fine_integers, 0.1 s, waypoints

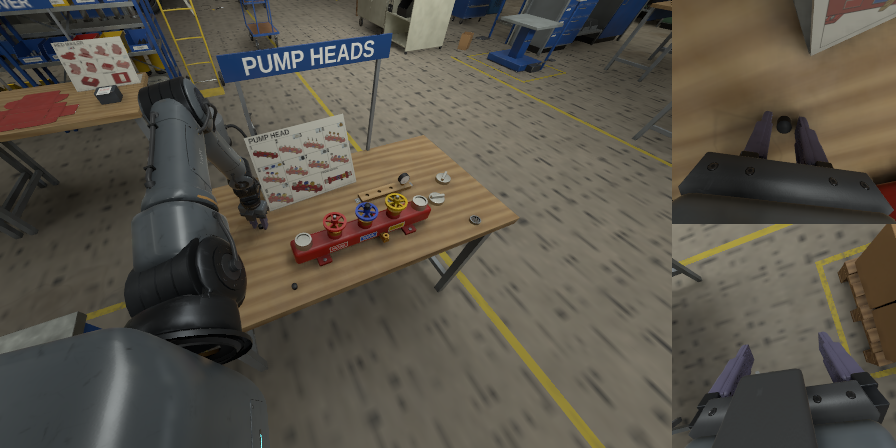R 348 -219 848, 48 0 -88, 0 -100 0, 94. L 44 728 836, 0 0 -100, 92 -38 0, 34. Base. Head 75 52. Camera 180 73 1594, 16 60 -78, 96 -26 0
34848,-21925,84789,-30425,-12,-7699,9400,4390,72807,83617,26115,17405,-16,3361,0,0,0,13053,9003

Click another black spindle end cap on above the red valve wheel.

34844,-21928,84753,-30425,-12,-7698,9400,4401,72804,83696,26211,17484,125,0,-46,21,3,13037,9007
